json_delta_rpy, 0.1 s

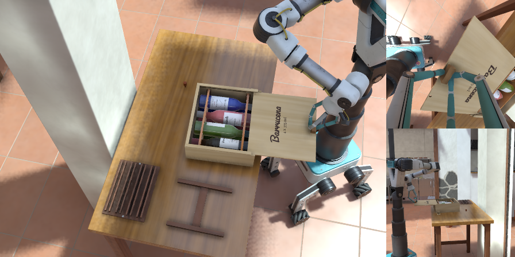R 280 89 112, 27 -15 -95, 81 -50 31, 9, tips 0 -24 197, 3 3 199, -3 3 199. Base. Camera 1033 776 1611, -18 -49 -85, -92 38 -3

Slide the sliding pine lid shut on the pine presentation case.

{"arm": {"position": {"x": 2.4, "y": -1.5, "z": -0.2}, "grip": 0.37}}
